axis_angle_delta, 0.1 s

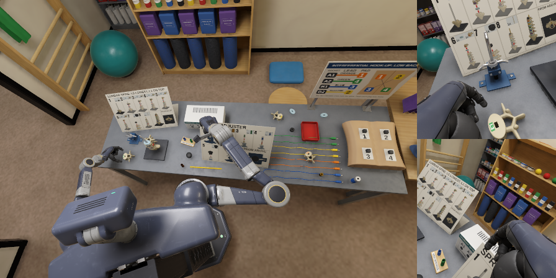R 423 -331 344, 16 26 -95, 99 0 17, 30, tips 15 16 125, 15 78 126, 7 43 74, -10 40 66, -22 39 59. L 603 249 60, -10 -36 -93, -97 25 0, 43, tips 15 -7 124, 15 -86 126, 6 -43 74, -10 -41 66, -22 -39 60. Base. Camera -74 -332 1305, 42 -1 -91, -31 -94 -14

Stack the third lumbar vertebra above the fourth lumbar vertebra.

right position: 0.0 0.0 0.0; gripper: 3.0; thumb: 0.0 0.0 0.0; middle: 0.0 0.0 0.0; ring: 0.0 0.0 0.0; little: 0.0 0.0 0.0
left position: 0.3 -0.6 -1.4; rotation: 0.06 0.11 0.99 0.6; gripper: 4.3; thumb: 0.0 0.0 0.0; index: 0.0 0.0 0.0; middle: 0.0 0.0 0.0; ring: 0.0 0.0 0.0; little: 0.0 0.0 0.0
base: 0.0 0.0 0.0
